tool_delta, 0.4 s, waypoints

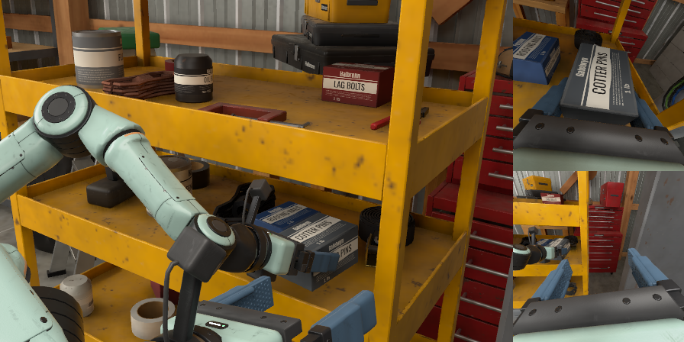R 47 255 395, 63 7 77, 76 -23 -60, 94. L 88 412 787, 68 37 63, 69 -4 -72, 89. Camera 504, 0 33 94, 100 -1 0

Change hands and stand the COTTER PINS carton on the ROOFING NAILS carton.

R471437557545509502500 L507496442451494524490
